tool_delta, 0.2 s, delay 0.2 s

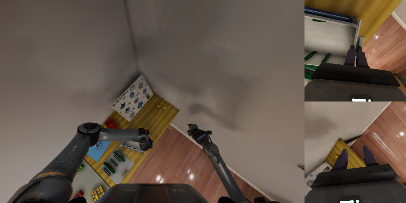R 311 847 100, 9 93 36, 26 33 -91, 48. L -41 931 -19, 1 100 -1, 97 -1 -26, 11. Base. Head 0 69. Camera 1846, 0 93 36, 100 0 0

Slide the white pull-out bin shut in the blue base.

R500500500 L500500541500500500490 B500500500
